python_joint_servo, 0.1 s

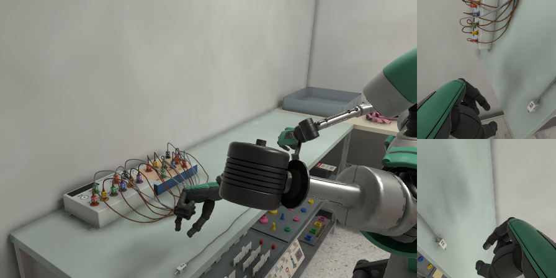R joints 125 69 -126 125 34 -89 46, 502 -384 918, -1 -74 -67, 100 -2 0, 11, tips 15 28 124, 15 65 125, 7 43 74, -10 40 66, -21 39 60. L joints 128 48 -128 123 45 -95 61, 504 292 919, -1 74 -67, -100 -2 -1, 11, tips 15 -28 124, 15 -65 125, 6 -44 75, -10 -40 67, -21 -39 60. Torso joints 195. Base. Camera 44 856 1419, 54 -77 -34, -82 -58 2
right.servo_j([2.187, 1.199, -2.192, 2.178, 0.587, -1.555, 0.804])
right.gripper.move(0.011)
right.move_thumb(0.015, 0.028, 0.124)
right.move_index(0.015, 0.065, 0.125)
right.move_middle(0.007, 0.043, 0.074)
right.move_ring(-0.010, 0.040, 0.066)
right.move_little(-0.021, 0.039, 0.060)
left.servo_j([2.240, 0.844, -2.240, 2.152, 0.786, -1.658, 1.069])
left.gripper.move(0.011)
left.move_thumb(0.015, -0.028, 0.124)
left.move_index(0.015, -0.065, 0.125)
left.move_middle(0.006, -0.044, 0.075)
left.move_ring(-0.010, -0.040, 0.067)
left.move_little(-0.021, -0.039, 0.060)
torso.move(0.195)
base.move(0.000, 0.000, 0.000)

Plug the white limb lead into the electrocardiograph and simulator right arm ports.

right.servo_j([1.970, 1.125, -2.170, 2.122, 0.415, -1.585, 0.891])
right.move_thumb(0.016, 0.028, 0.124)
left.servo_j([2.077, 0.742, -2.289, 2.078, 0.655, -1.693, 1.152])
left.move_thumb(0.015, -0.027, 0.124)
left.move_index(0.015, -0.066, 0.125)
